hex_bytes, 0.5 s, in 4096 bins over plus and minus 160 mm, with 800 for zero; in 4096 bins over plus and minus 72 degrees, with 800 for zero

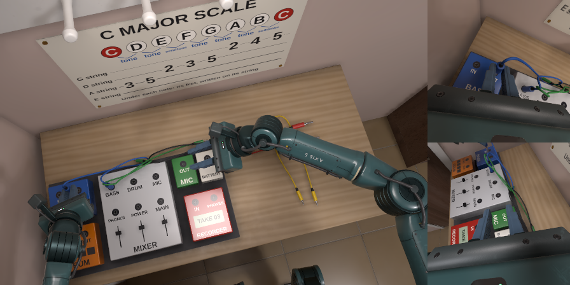R -59 874 206, -79 60 -13, -16 1 99, 28. L -377 909 129, -29 71 64, 91 -1 42, 13. Base. Camera 1039, -1 96 27, 100 1 0

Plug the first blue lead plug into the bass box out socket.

800800800800800800BDF7F380281680080C807FEF800800800
